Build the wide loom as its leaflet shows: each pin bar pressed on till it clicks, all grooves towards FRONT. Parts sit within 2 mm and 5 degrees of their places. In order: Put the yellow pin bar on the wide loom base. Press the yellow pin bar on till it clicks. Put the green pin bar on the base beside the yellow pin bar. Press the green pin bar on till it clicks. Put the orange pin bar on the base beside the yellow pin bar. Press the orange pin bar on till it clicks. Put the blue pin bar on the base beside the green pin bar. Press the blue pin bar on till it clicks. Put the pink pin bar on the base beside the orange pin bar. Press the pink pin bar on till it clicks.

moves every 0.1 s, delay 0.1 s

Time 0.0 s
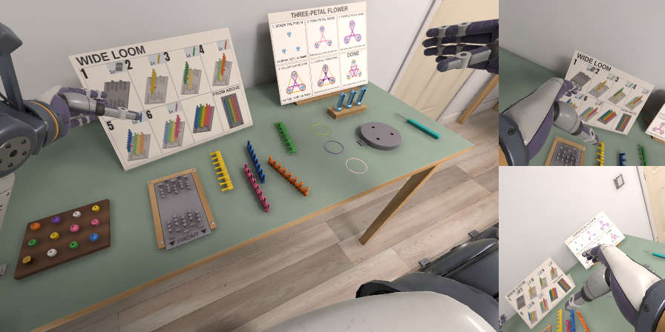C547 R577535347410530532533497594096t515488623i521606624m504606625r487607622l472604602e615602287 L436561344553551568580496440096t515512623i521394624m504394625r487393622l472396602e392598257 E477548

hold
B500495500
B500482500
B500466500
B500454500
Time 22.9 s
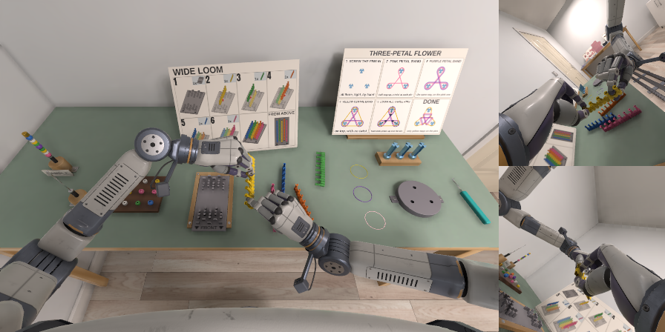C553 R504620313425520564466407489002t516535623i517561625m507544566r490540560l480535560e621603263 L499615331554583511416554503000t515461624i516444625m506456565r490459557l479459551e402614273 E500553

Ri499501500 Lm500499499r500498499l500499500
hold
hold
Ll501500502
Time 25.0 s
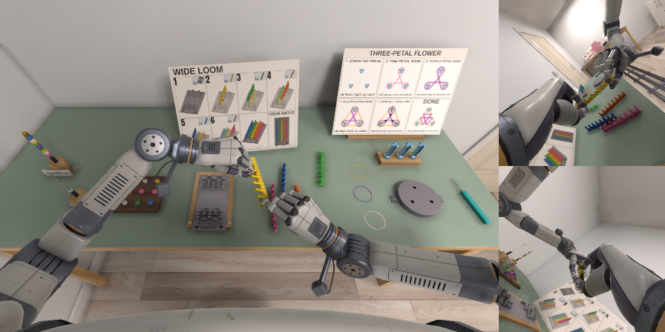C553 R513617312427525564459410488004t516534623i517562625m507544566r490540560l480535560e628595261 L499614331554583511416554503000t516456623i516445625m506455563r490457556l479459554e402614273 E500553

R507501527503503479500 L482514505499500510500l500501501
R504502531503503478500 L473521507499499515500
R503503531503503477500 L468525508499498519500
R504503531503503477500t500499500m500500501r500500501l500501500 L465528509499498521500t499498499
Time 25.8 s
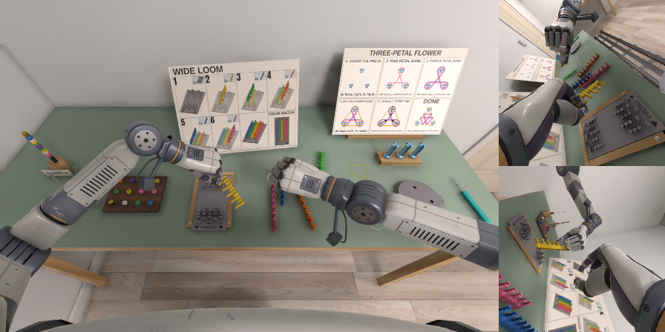C553 R518620337458555573413453486007t515532624i515563625m507543568r490540561l479536560e629591264 L475634337512599509401513499000t516455622i517449623m506455563r490457556l478460555e393605275 E500553

R505505531503503478500m500500502r500500502 L491520502
R504504531503503478500m500500502r500500502 L498512500500500502500
R504503530503503479500m500500502r500500502l500501500 L500504500
R503503524502503482500m500500502r500500502
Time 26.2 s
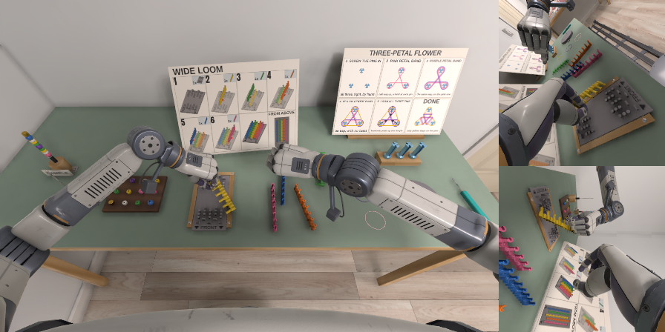C553 R520622350480561577402483488009t515529624i515564625m507543570r490540564l479538560e621598270 L471641338505600508400505498000t516455622i517450623m506455563r490457556l478460555e393605275 E500553

R502503518502502486500m500500502
R501501509501501492500m500500502r500500501
R500500503m499500502
Rm499500502
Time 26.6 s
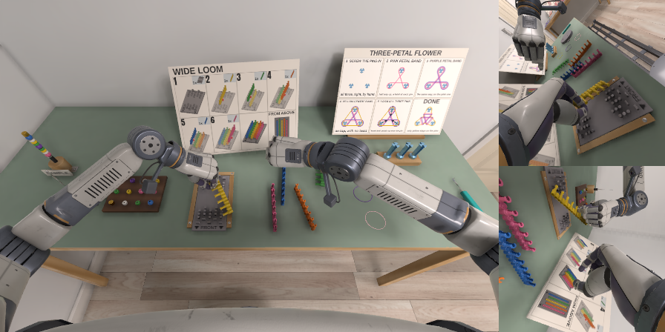C553 R522623356492562578401500490009t515529624i515564625m507543572r490540565l479539560e616599277 L471641338505600508400505498000t516455622i517449623m506455563r490457556l478460555e393605275 E500553

hold
hold
hold
R515500499500504500500 L500487500
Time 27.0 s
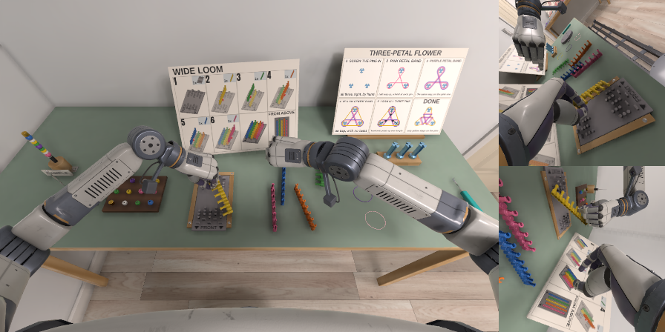C553 R521623356492562578401500490009t515529624i515564625m506543574r490540566l479539560e616599277 L471640338505600508400505498000t516455622i517449623m506455563r490457556l478460555e393605275 E500553

R531500499500509500500 L503475500
R543500500500512500500e518496474 L518472500
R548500500500513500500 L535479499
R551501501500514500500 L546488500
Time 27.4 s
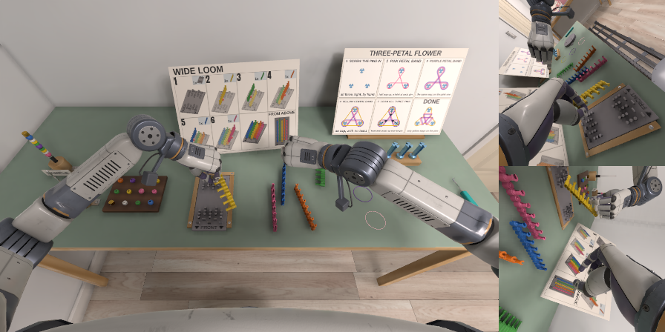C553 R535623357502562579400500503009t515529624i515564625m506543574r490540566l479539560e621598271 L476632338505599509400505498000t516455622i517449623m506455563r490457556l478460555e394603279 E500553

R552501501500515500500 L551496500
R551500501500515500500 L553499500
R552500500500514500500 L553500500
R552500500500514500500 L553500500
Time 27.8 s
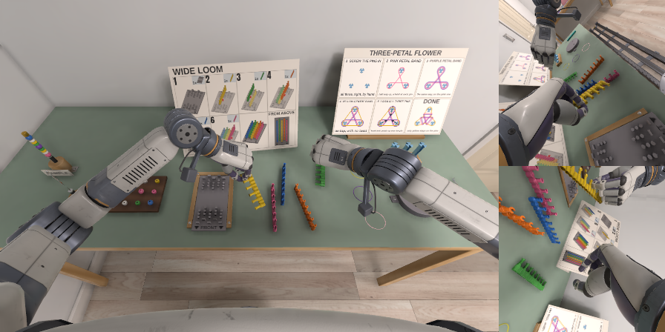C553 R558623357519562576403500524009t515529624i515564625m506543574r490540566l479539560e629593260 L497630338505600508400505498000t516455622i517449624m506455563r490457556l478460555e407606288 E500553

R551500501501515500500 L552500499
R551500501500515500500 L552499500
R552500501500514499500 L552500500
R552500501500514499500 L553500500
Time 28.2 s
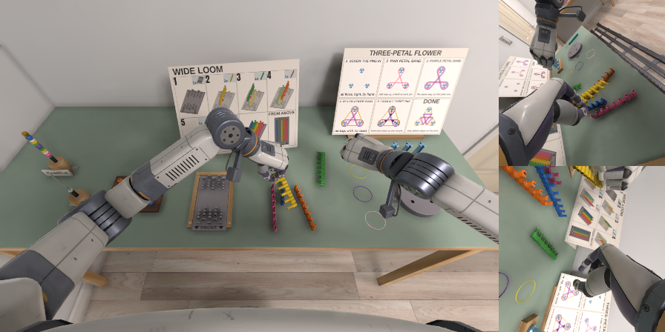C553 R580623357534562571410500543009t515529624i515564625m506543574r490540566l479539560e635585250 L519630338505600508400505498000t516455622i517449624m506455563r490457556l478460555e424608296 E500553

R552500501500515500500 L553500499
R551500501500515500500 L552499500
R549500501500514500500 L550501500
R543500501500512500500 L544505500e534489508
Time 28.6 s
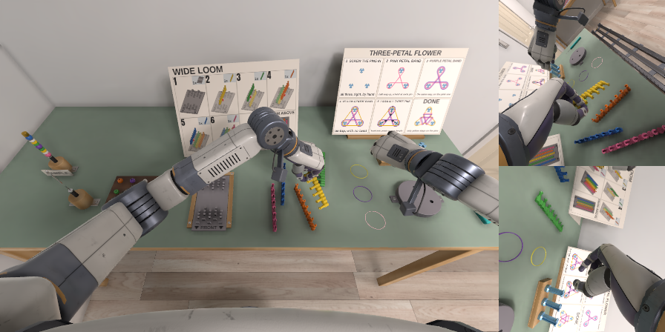C553 R602623357548562562421500561009t515529624i515564625m506543574r490540566l479539560e639578244 L542630338505600508400505498000t516455622i517449624m506455563r490457556l478460555e443606301 E500553

R534500501500509499500 L535511499e521485510
R519500501500506499500 L521515500e509486509
R506500500 L509517500e500491506
L502516500e496496503
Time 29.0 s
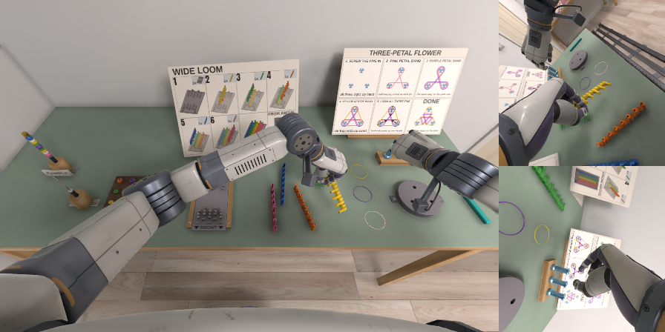C553 R614623358555562556429500570009t515529624i515564625m506543574r490540566l479539560e640575242 L554635338504600508400505498000t516455622i517449624m506455563r490457556l478460555e454601305 E500553

L500514501e496498502
L499513500e496499501
L499514500e497499501
L500513500e498499501
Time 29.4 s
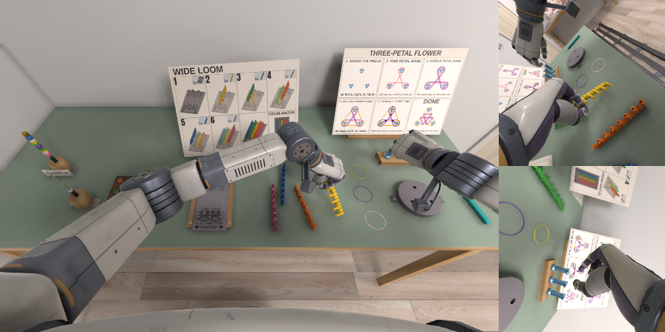C553 R614623358555562556429500570009t515529624i515564625m506543574r490540566l479539560e640575242 L555641338505600508400505498000t516455622i517449624m506455563r490457556l478460555e453599306 E500553

L500512500e499499501
L500507500e499499501
hold
L500500500
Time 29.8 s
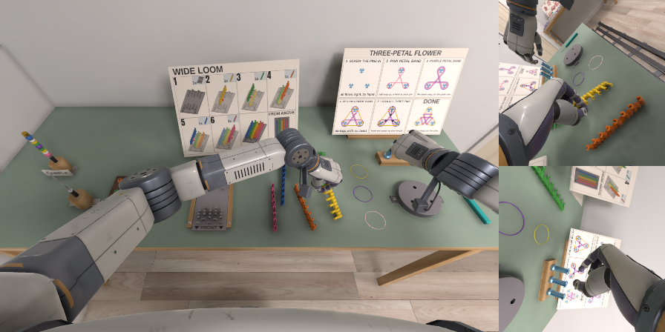C553 R614623358555562556429500570009t515529624i515564625m506543574r490540566l479539560e640575242 L555645338505600508400505498000t516455622i517449624m506455563r490457556l478460555e452599306 E500553

hold
Lt499513502i498489502m500501508r500502507l501500502
Lt499514502i499488502
Li499490502r500502506
Ll500500502
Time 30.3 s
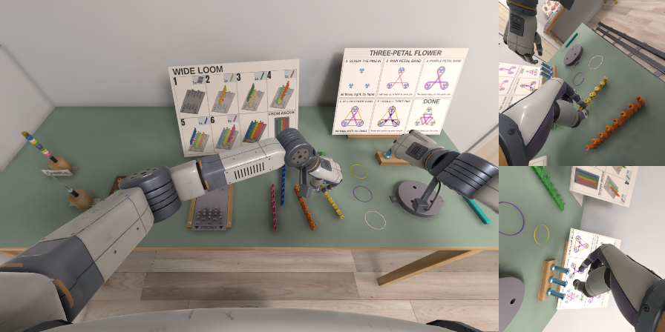C553 R614623358555562556429500570009t515529624i515564625m506543574r490540566l479539560e640575242 L555645338505600508400505498000t515464624i516441625m506456569r490459561l479460557e452599307 E500553

Lm500500502r500500502
Lm500500502r500500502l500500502
Lm500500502r500500502
Lt500499500m500500502r500500502
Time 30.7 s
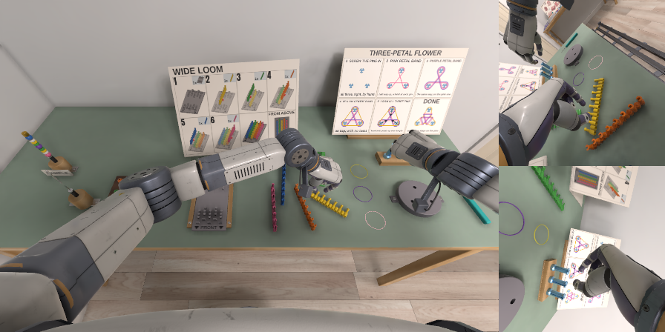C553 R614623358555562556429500570009t515529624i515564625m506543574r490540566l479539560e640575242 L555645338505600508400505498007t515469624i516437626m506456572r490459564l478460559e452599307 E500553

hold
L500499500
L500496500
L500491500r500501500
L500488500
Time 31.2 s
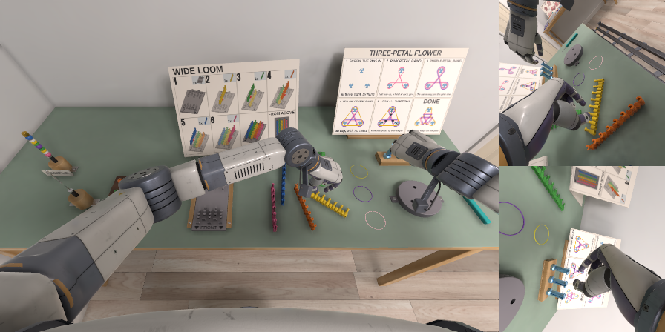C553 R614623358555562556429500570009t515529624i515564625m506543574r490540566l479539560e640575242 L555644338505600508400505498006t515468624i516437626m506456574r490459566l478460559e452598307 E500553

L500487500
L500482500
L500477500
L500476500
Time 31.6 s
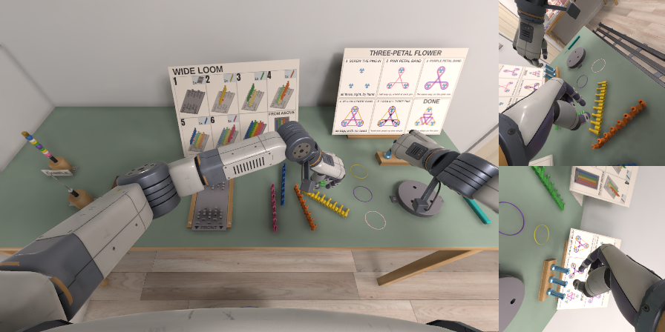C553 R614623358555562556429500570009t515529624i515564625m506543574r490540566l479539560e640575242 L555638338505600508400505498006t515468624i516437626m506456574r490460566l478460559e452596308 E500553

L500479500
L500488500
hold
L500500500
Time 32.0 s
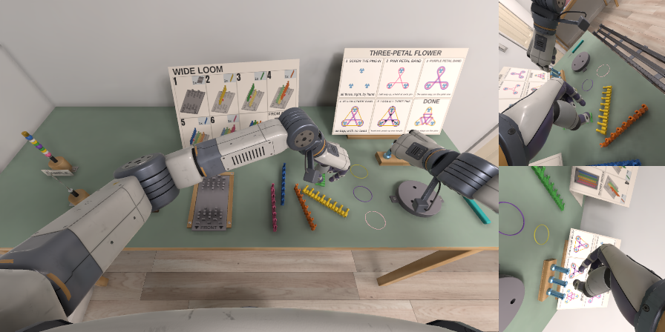C553 R614623358555562556429500570009t515529624i515564625m506543574r490540566l479539560e640575242 L555630338505600509400505498006t515468624i516437626m506456574r490460566l478460559e452593310 E500553

hold
R500500500500500501500t500494500i500507500 L498500501501500500500
R499501501498503505500t500489500i500511500 L487498503505501500500
R498503502496506511500 L473497506510501500500
R495505502493510518500t500494500 L460497509514501500500
